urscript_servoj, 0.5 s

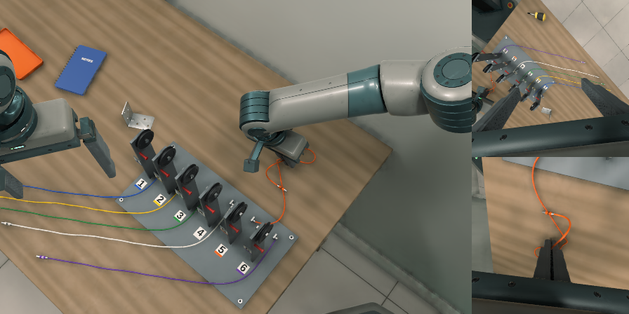R joints 68 -17 -116 48 80 -78 121, 565 117 25, 0 -29 -96, 74 64 -19, 2. L joints -21 111 13 114 105 -74 28, 465 517 390, 0 0 -100, 0 100 0, 128. Torso joints 884. Camera 134 303 1041, 42 -6 -91, -23 -97 -4
servoj([1.1882, -0.3024, -2.0172, 0.8448, 1.3981, -1.3674, 2.1149]) # right
rq_move(251) # right
servoj([-0.3585, 1.9420, 0.2214, 1.9817, 1.8334, -1.2921, 0.4812]) # left
rq_move(0) # left
set_torso([0.884])

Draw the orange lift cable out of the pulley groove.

servoj([1.1865, -0.3037, -2.0158, 0.8389, 1.4002, -1.3695, 2.1182]) # right
rq_move(211) # right
